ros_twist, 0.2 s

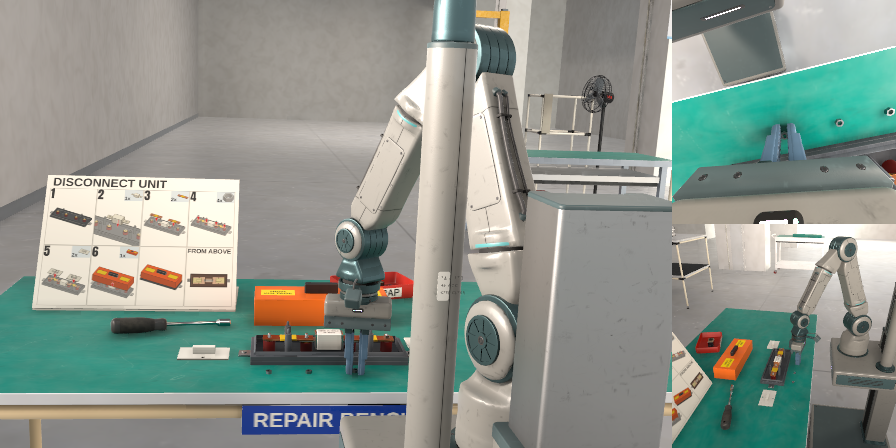R 341 173 865, -1 0 -100, 16 99 0, 9. Base. Camera -860 358 1339, 98 -12 -18, -11 -99 4

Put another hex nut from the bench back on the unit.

twist: {linear: {x: 0.002, y: 0.001, z: -0.002}, angular: {x: 0.00, y: 0.00, z: 0.00}}
gripper: {position: 0.000}
cmd_vel: {linear: {x: 0.000, y: 0.000}, angular: {z: 0.00}}
